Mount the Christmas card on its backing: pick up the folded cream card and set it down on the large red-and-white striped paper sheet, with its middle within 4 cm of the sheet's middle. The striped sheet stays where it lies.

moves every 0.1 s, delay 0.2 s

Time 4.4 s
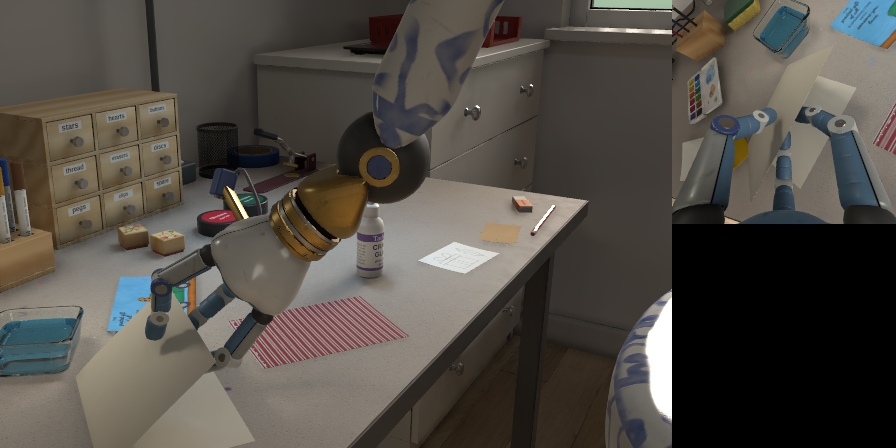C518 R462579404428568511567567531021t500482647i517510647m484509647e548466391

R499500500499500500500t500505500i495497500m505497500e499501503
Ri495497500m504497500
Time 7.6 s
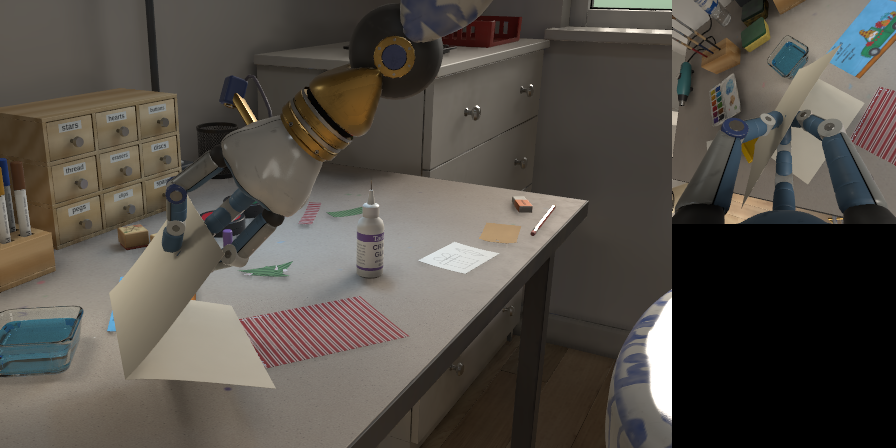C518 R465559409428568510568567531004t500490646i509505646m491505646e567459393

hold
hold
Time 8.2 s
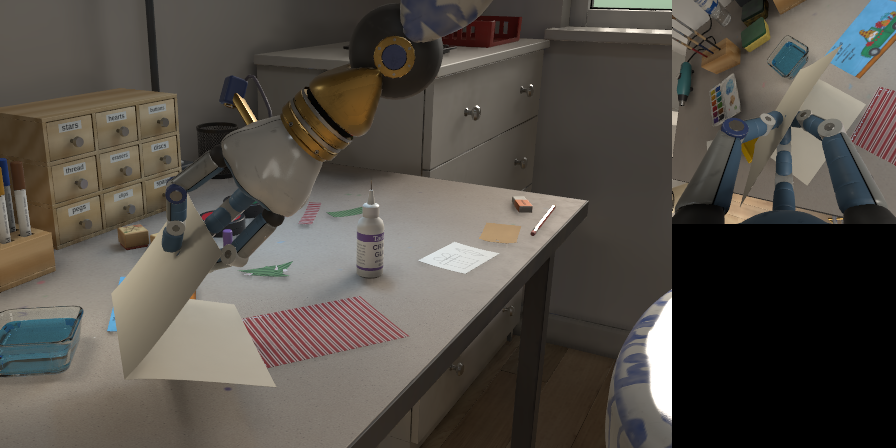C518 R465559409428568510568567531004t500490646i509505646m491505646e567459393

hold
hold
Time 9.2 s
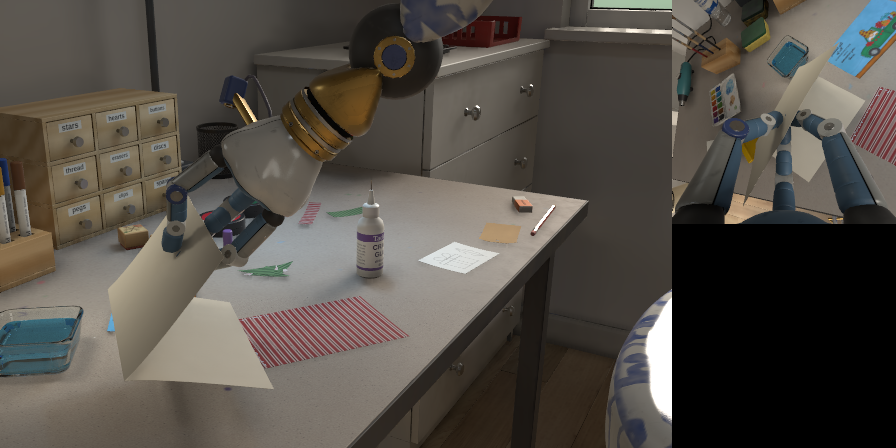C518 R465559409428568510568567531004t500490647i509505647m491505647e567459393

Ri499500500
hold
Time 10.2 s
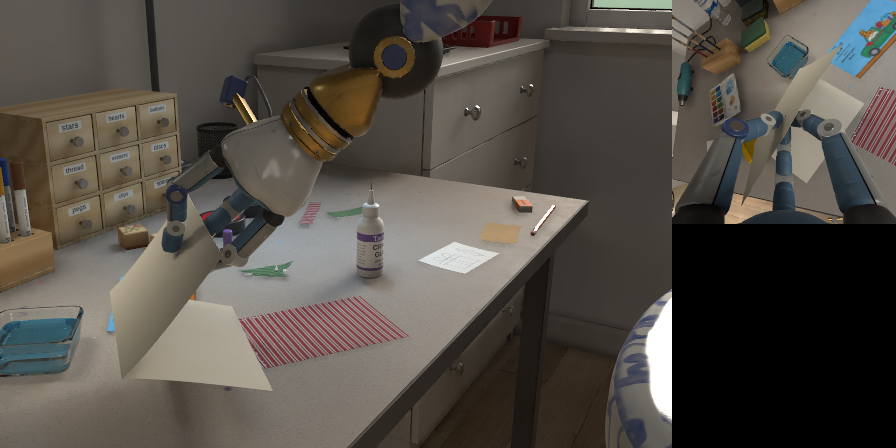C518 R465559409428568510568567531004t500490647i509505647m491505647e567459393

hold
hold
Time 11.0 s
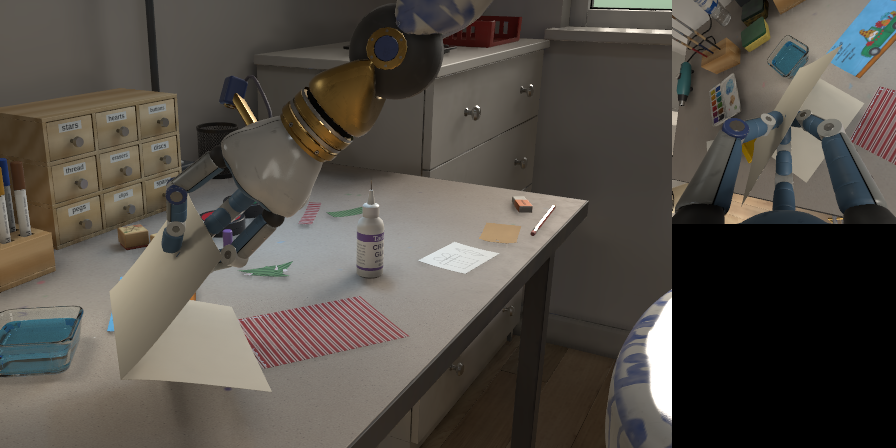C518 R465559409428568510568567531004t500490647i508505646m491505647e568459395

Re504504516
Re504505518
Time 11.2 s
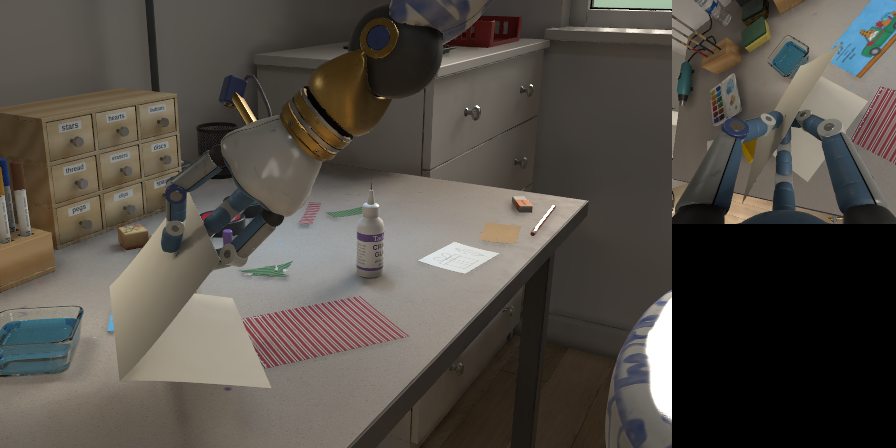C518 R465559409428568510568567531004t500490647i508505646m491505647e569460398

Re505506521
R499499500e505508526
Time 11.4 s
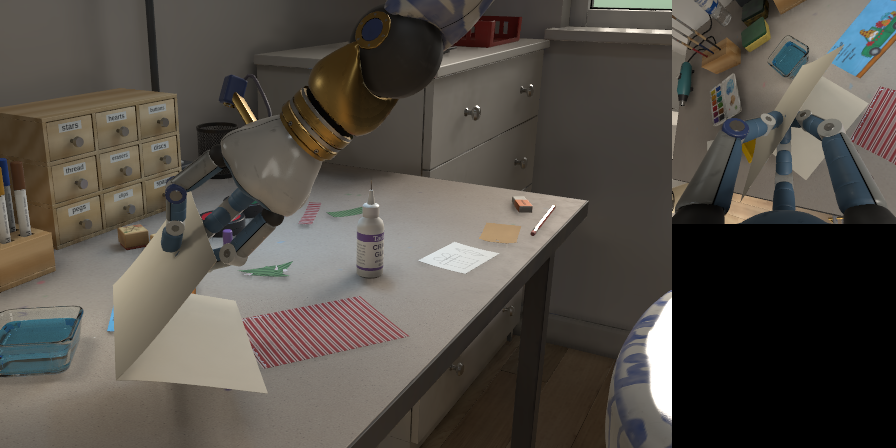C518 R465559409428568510568567531004t500490647i508505646m491505647e570460401

Ri500499500e506512532
R501499501e508516537
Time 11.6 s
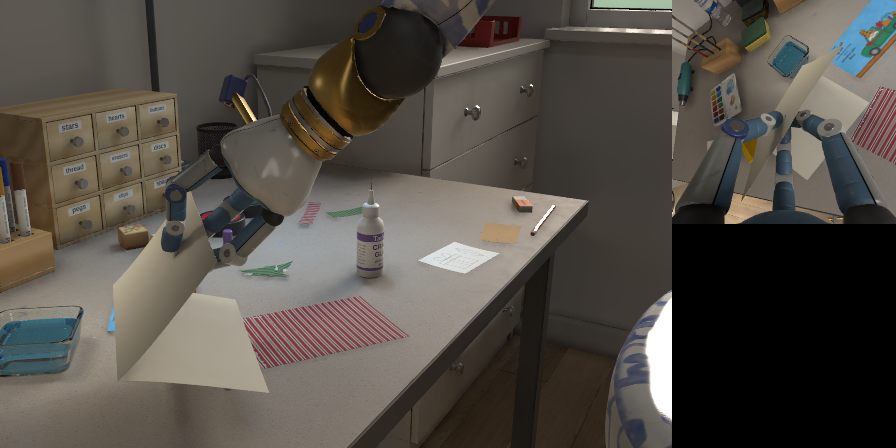C518 R465559409428569510568567531004t500490647i508505646m491505647e571462408

R507497507500499500500m500499499e514509524
R513493516500498500500e520498502
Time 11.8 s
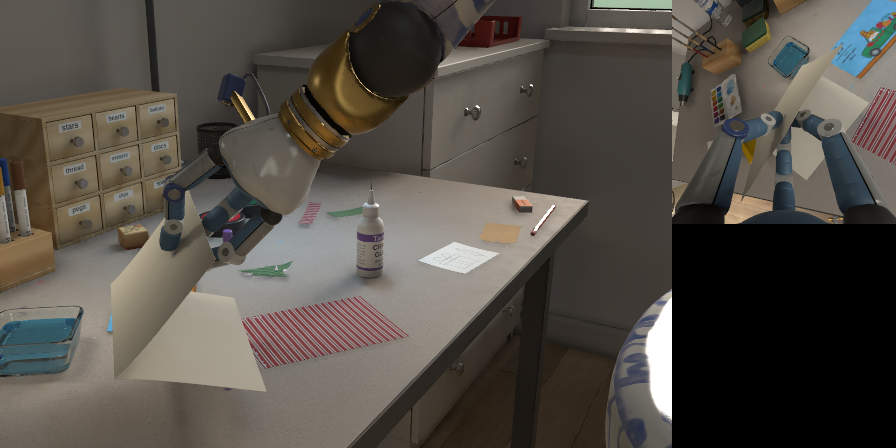C518 R465559409428569511568567531004t500490647i508505646m491505647e572463411

R520490525500498500500e526489485
R525488531500498500500m500500499e527487476
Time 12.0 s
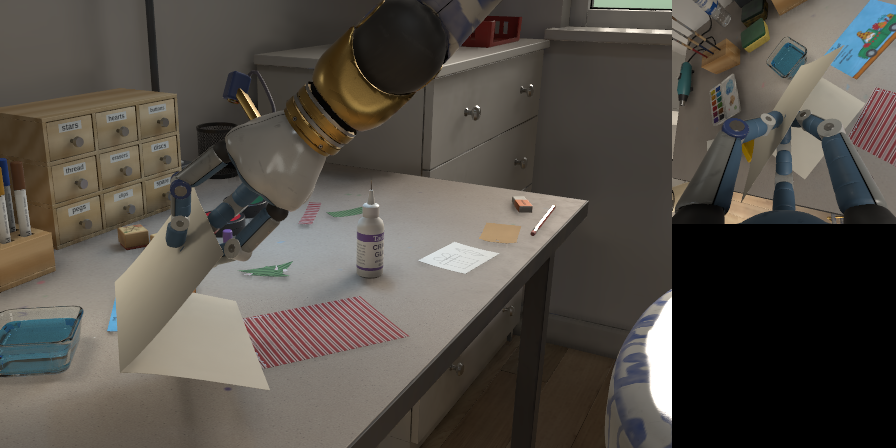C518 R467558411428569510568566531004t500490647i508505646m491505647e575466417

R522491527
R516498518499499498500i500500501
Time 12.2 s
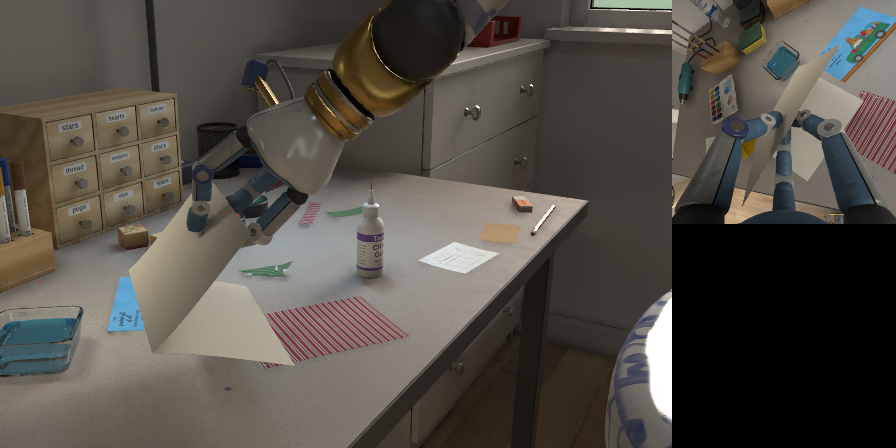C518 R472556417428569509567566532004t500490647i508505646m491505646e580464414

R511500513499499498500e497490473
R509497512500499500500e494490471
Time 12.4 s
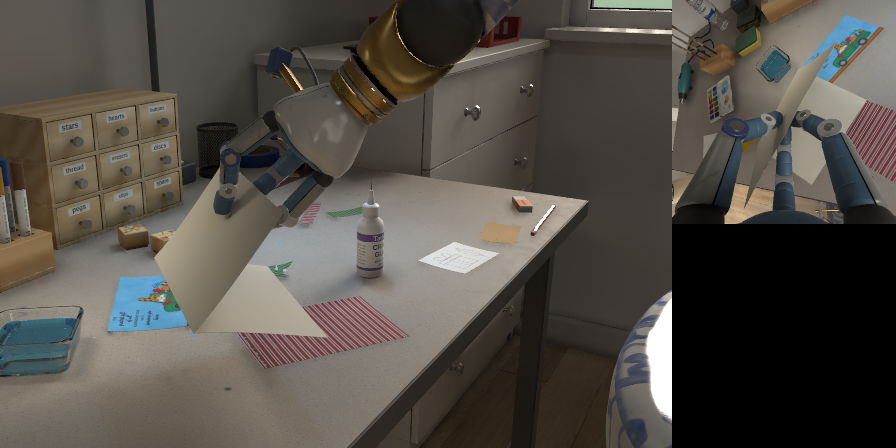C518 R477555422428569508568566533004t500490646i508505647m491505646e585461407

R508495513i500500499m501499500e495492475
R509496513e496495481
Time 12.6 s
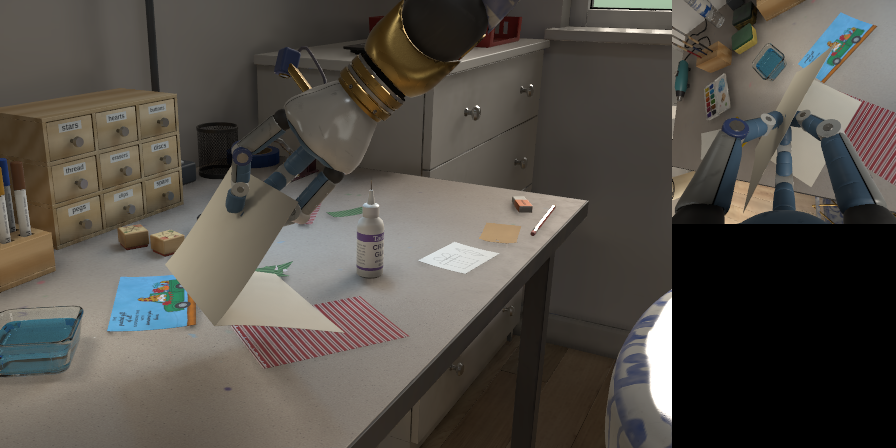C518 R479554425429570507568566533004t500490646i508505647m491505646e584459401

R516500520500499500500m501499501e497497486
R524503529500498500500e498498493
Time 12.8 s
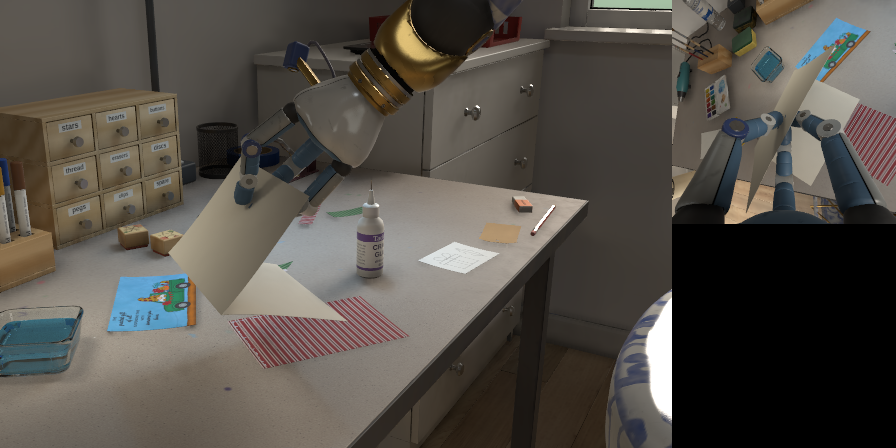C518 R480553427428569507567566533004t500490646i508505647m491505646e583458399

R527511533500497499500i500499500e500502508
R526521532500497499500m500499500e500506523
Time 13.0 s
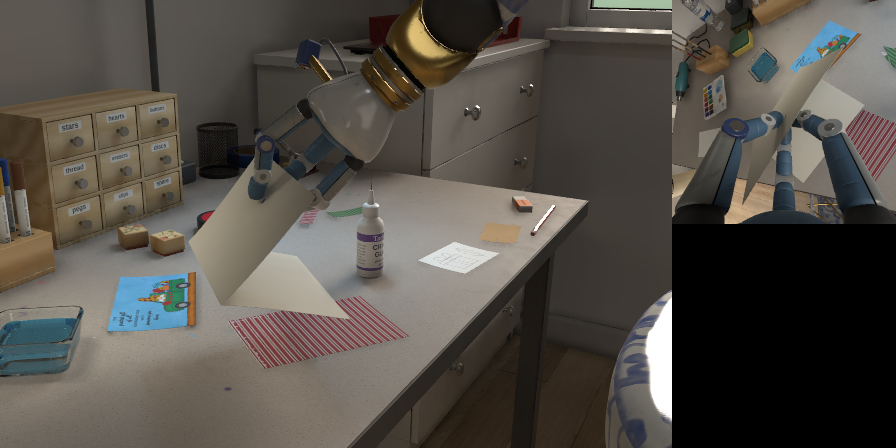C518 R486554433428569506567566534004t500490646i509505646m492505647e582457395

R519529524e498509531
R512533514500499499500e495511531
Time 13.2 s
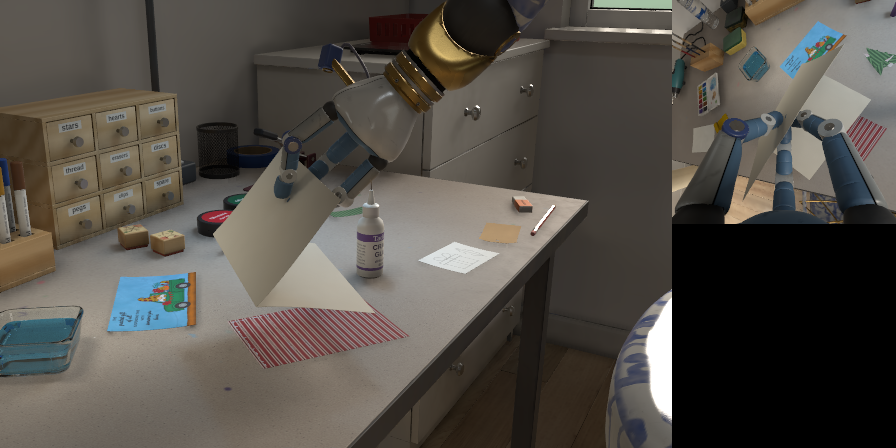C518 R490556438428570505566566535004t500490646i509505646m492505647e582457397

R506532506m500499499e493511527
R503529503e492511523
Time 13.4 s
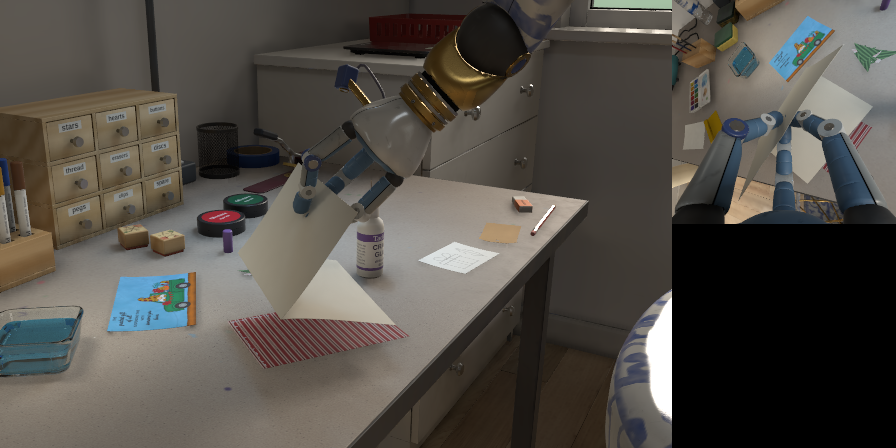C518 R494562443428570503566566536004t500490647i509505646m492505647e582459403

R501522501i501499500e492508517
R501517501e493506512
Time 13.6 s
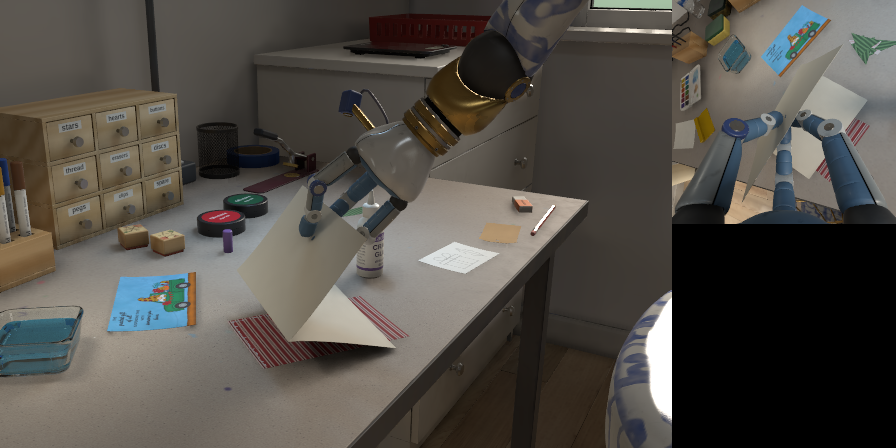C518 R495570444429570503566566536004t500490647i509505647m491505647e580463412

R501511500e494504507
R500507500i500499500e495503504
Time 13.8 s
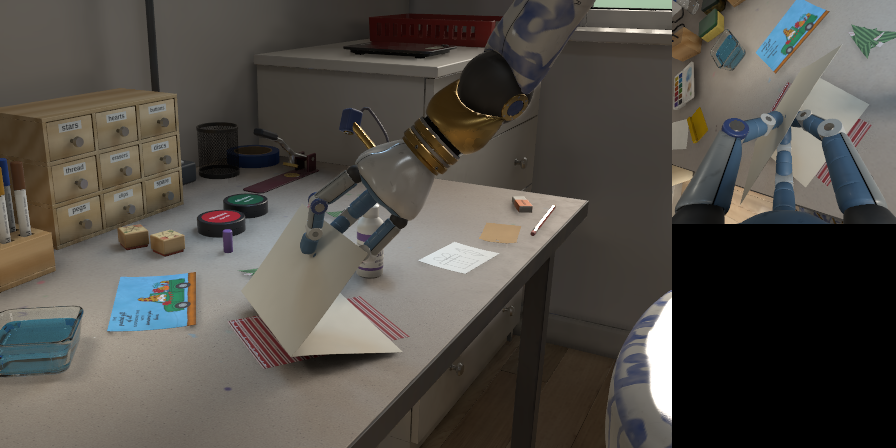C518 R495574444429570503566566536004t500490647i509505647m491505646e579464414

R500504500e496501502
hold
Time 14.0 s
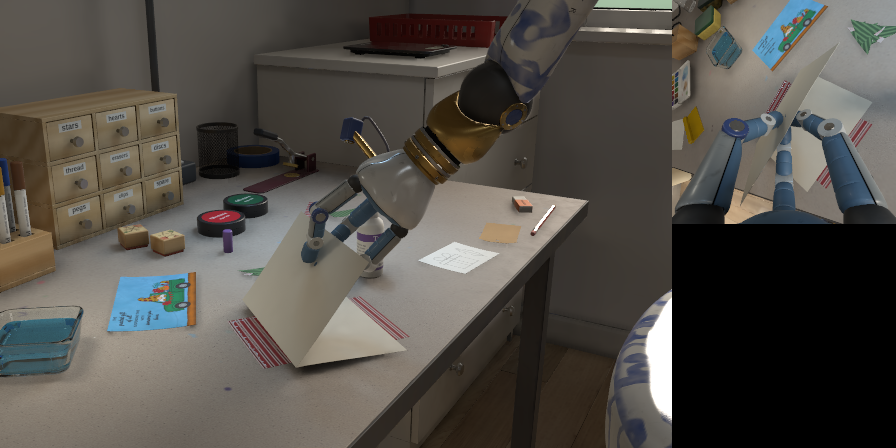C518 R495576444429570503566565536004t500490647i509505647m491505646e578465416

R500500500
hold
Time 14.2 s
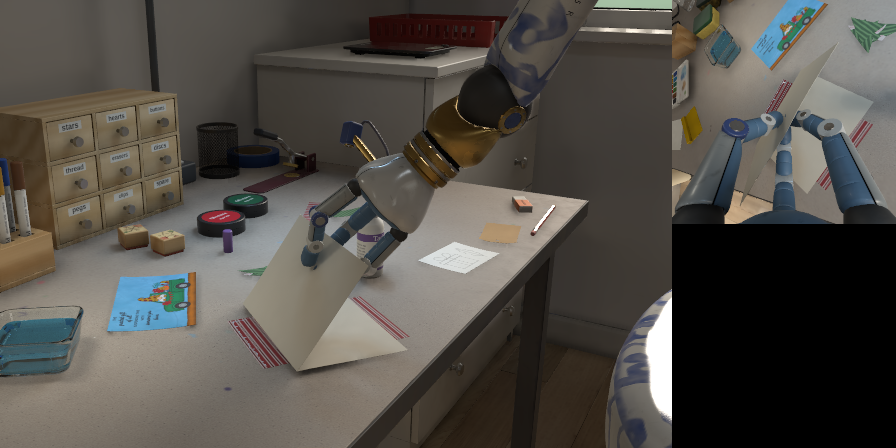C518 R495576444429570503566565536004t500490647i509505647m491505646e577465416

Rt500500499i501500500m499499500
Rt500494500i507503500m493502500
Rt500486500i513507500m487506500
Rt500482500i516509500m484509500
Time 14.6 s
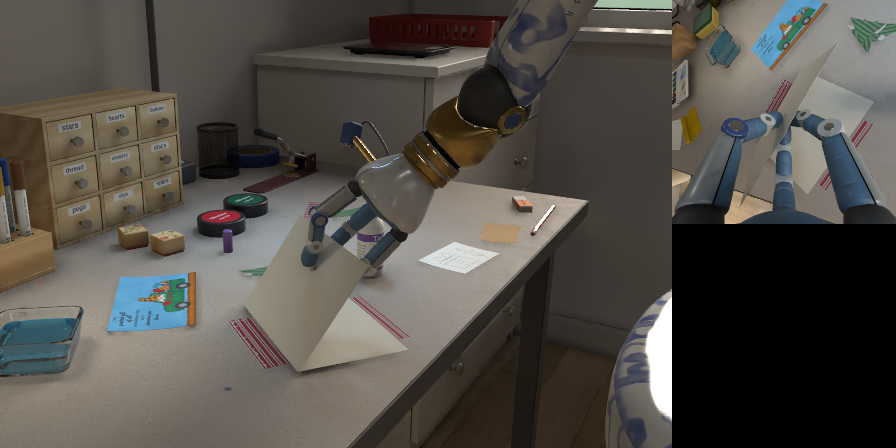C518 R495577444429570503566565536005t500489646i509505647m491505646e577465416

Rt500482500i515510500m484510500
Rt500483500i515509500m485510500
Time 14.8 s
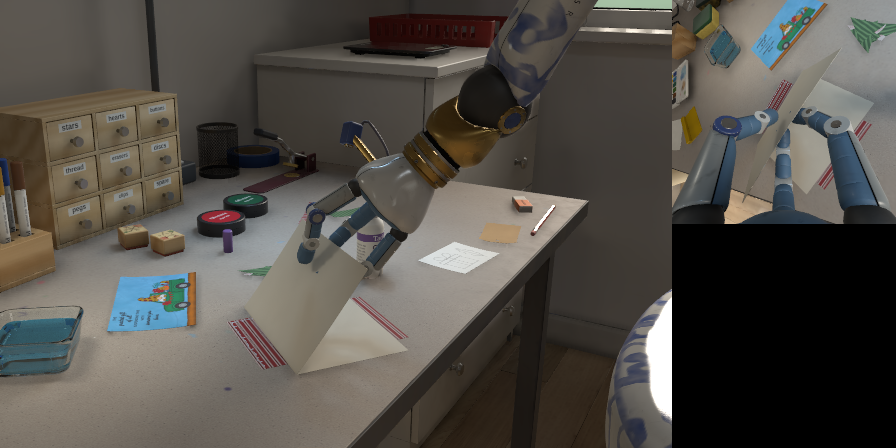C518 R495576444429570503566565536022t500480646i517509647m483508646e577465416

Rt500487500i512507500m488508500
hold
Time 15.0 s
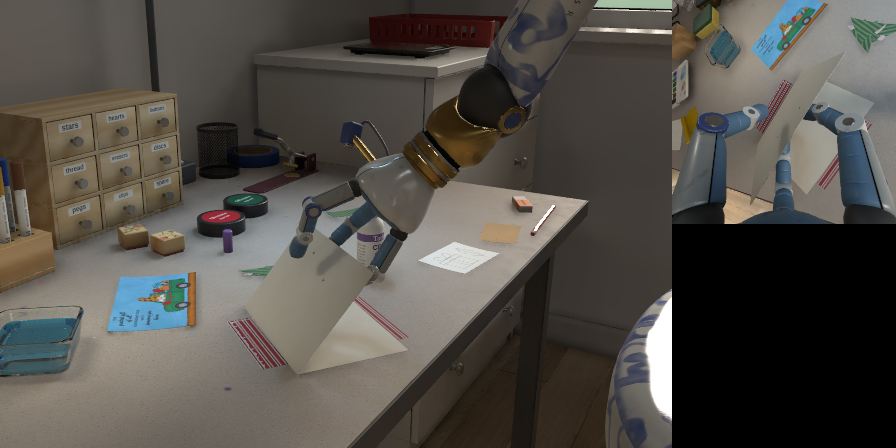C518 R495576444429570503566565536050t500466646i528516647m472516646e577465416

Rt500497500
hold
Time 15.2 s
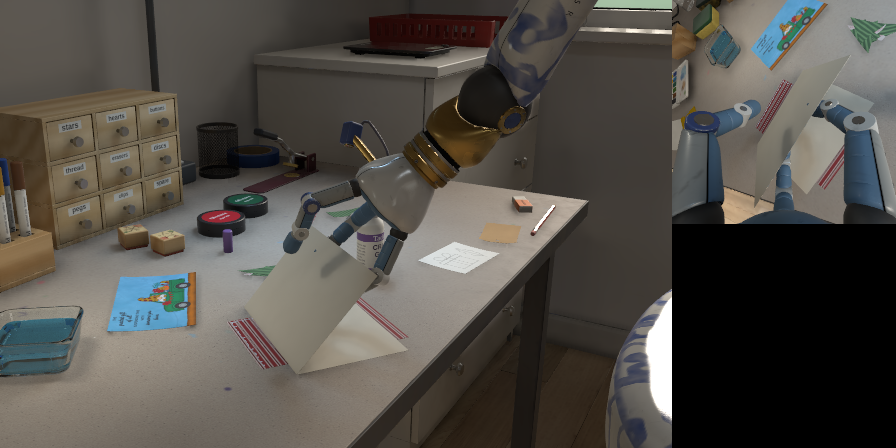C518 R495576444429570503566565536062t500460646i534519647m466519646e577465416

hold
R504496499
R510490499
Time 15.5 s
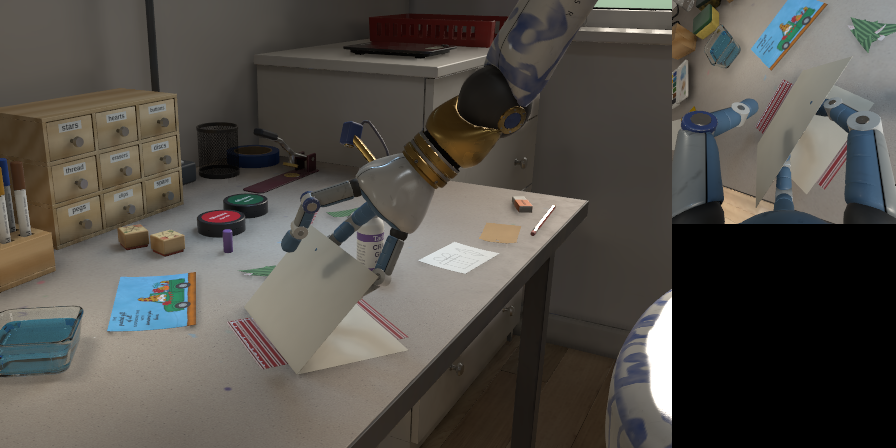C518 R495576444429570503566565536067t500459646i536520647m464520646e577465416

R518479500500500499500e505485467
R524467500500500497500
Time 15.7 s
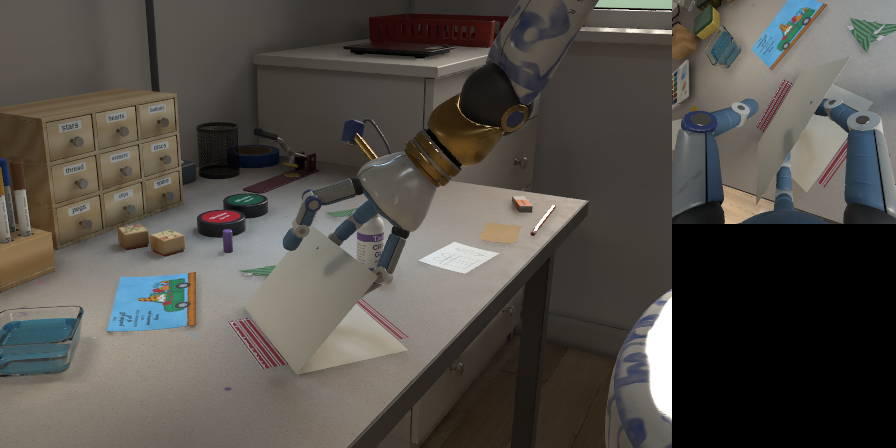C518 R496575444429570503566565536067t500459646i536520647m464521646e577465415

R524458499500500496500
R521454499500500496500
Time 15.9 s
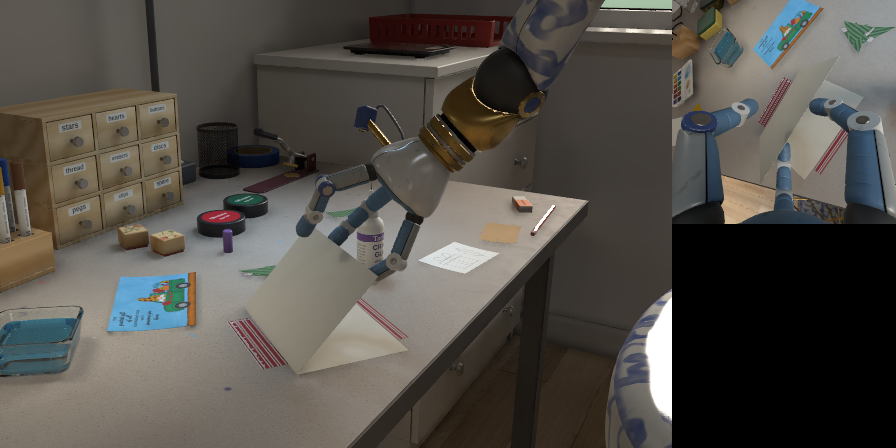C518 R500570444430571503567565536067t500459646i536520647m464521646e578462409

R514460499499500496500
R508468499499500497500
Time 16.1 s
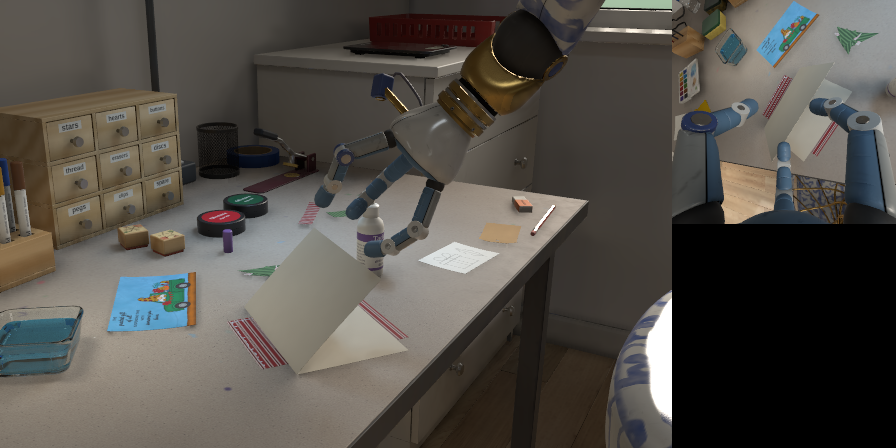C518 R506561443431573504569563536067t500459646i536520647m464521646e580458398

R504480501
R501491501500499499500
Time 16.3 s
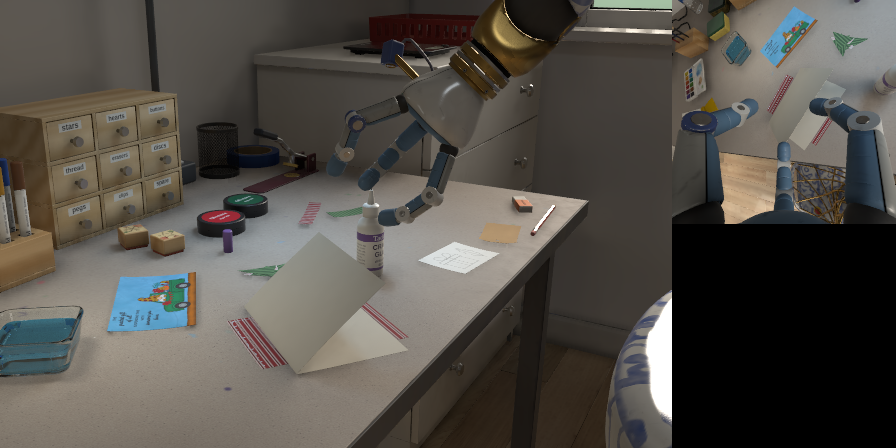C518 R508552443434575504571561536067t500459646i536520647m464521646e582456385

hold
hold
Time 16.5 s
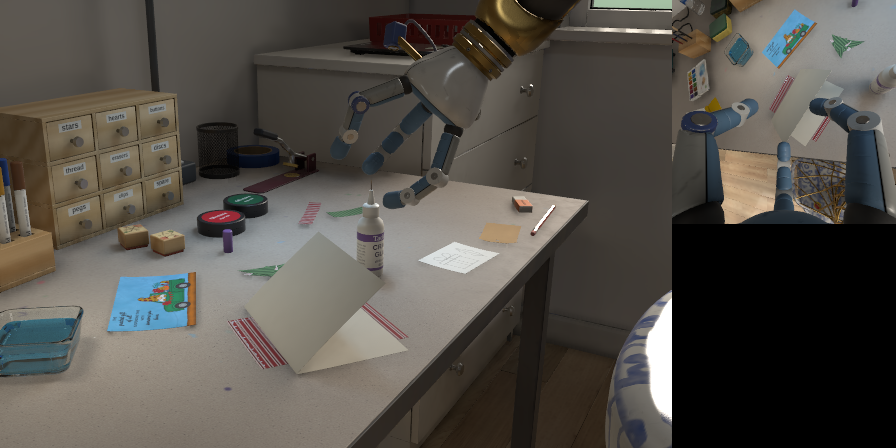C518 R509550443434575504571561536067t500459646i536520647m464521646e582455383

hold
hold
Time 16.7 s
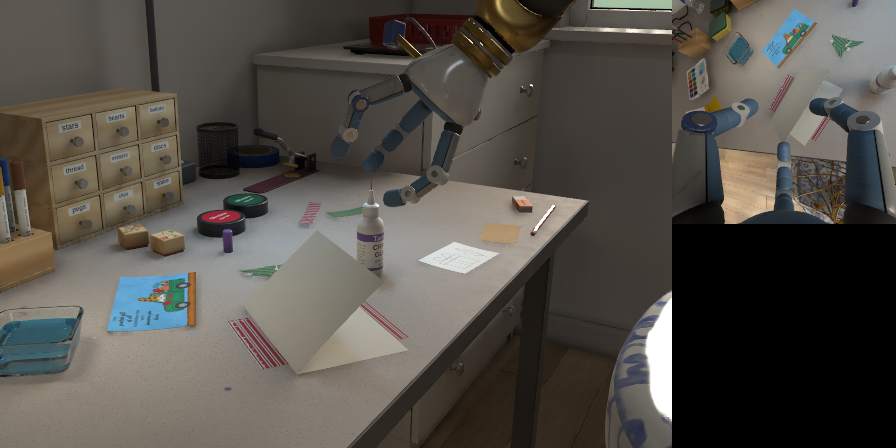C518 R509550443434575503571561536067t500459646i536520647m464521646e582455383

hold
hold
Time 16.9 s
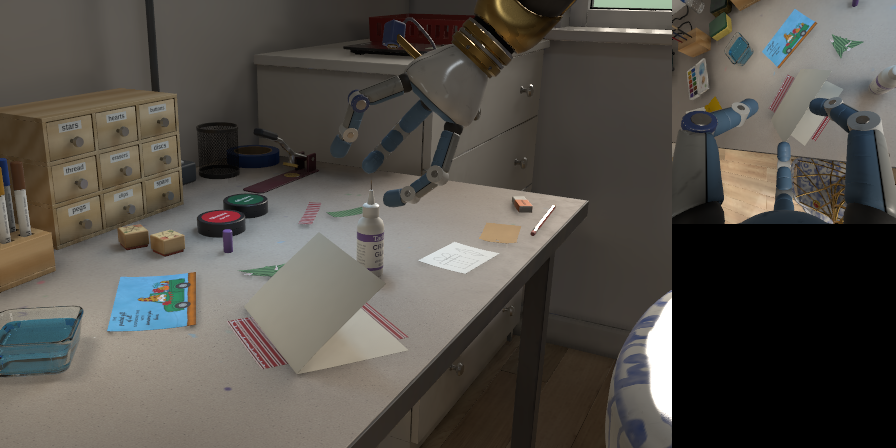C518 R509550443434575503571561536067t500459646i536520647m464521646e582455383

hold
hold
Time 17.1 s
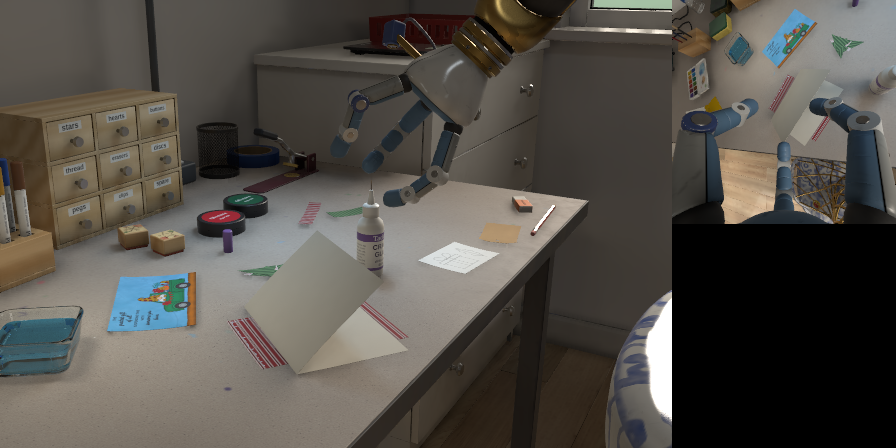C518 R509550443434575503571561536067t500459646i536520647m464521646e582455383

hold
hold
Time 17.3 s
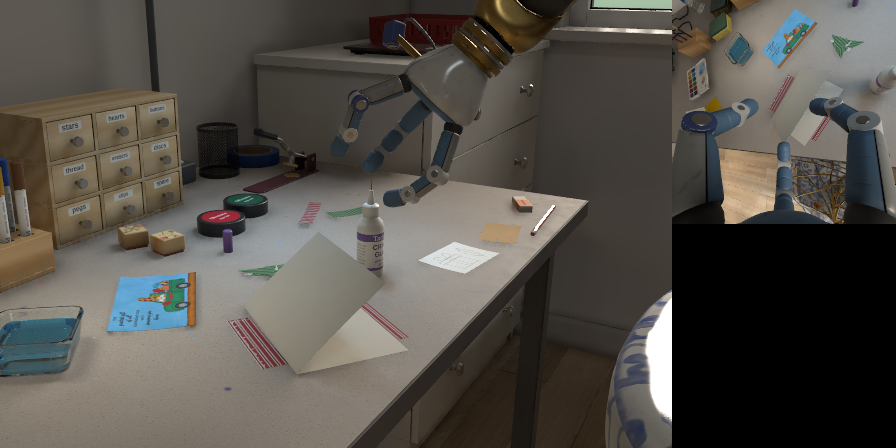C518 R509550443434575503571561536067t500459646i536520647m464521646e582455384

hold
hold
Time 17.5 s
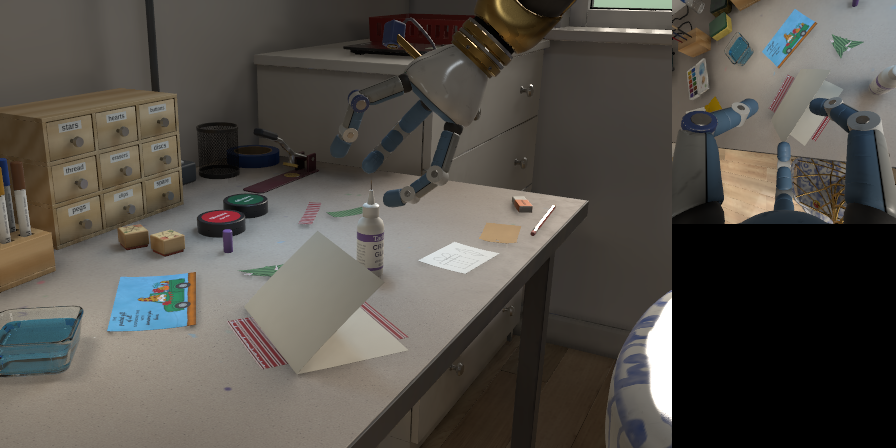C518 R509550443434575503571561536067t500459646i536520647m464521646e582455384

hold
hold
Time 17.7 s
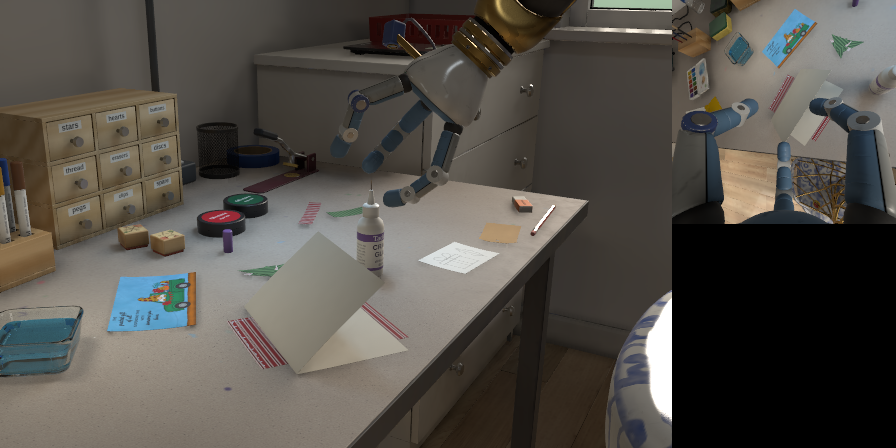C518 R509550443434575503571561536067t500459646i536520647m464521646e582455384

done
